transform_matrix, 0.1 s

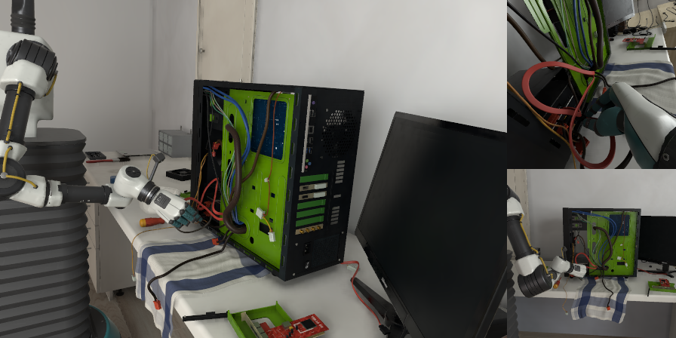R 416 -424 797, 79 8 -61, 11 -99 1, 0, tips 15 39 125, 16 56 126, 7 44 67, -10 41 59, -21 41 54. Camera -17 -1414 1188, 52 83 -21, 85 -52 6
matrix: 0.601 0.109 0.792 0.416 0.075 -0.994 0.080 -0.424 0.796 0.011 -0.605 0.797; gripper: 0.000; thumb: 0.015 0.039 0.125; index: 0.016 0.056 0.126; middle: 0.007 0.044 0.067; ring: -0.010 0.041 0.059; little: -0.021 0.041 0.054

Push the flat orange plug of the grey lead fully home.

matrix: 0.600 0.101 0.793 0.428 0.076 -0.995 0.069 -0.419 0.796 0.019 -0.605 0.796; thumb: 0.015 0.047 0.123; index: 0.017 0.049 0.124; middle: 0.007 0.044 0.068; ring: -0.010 0.041 0.060
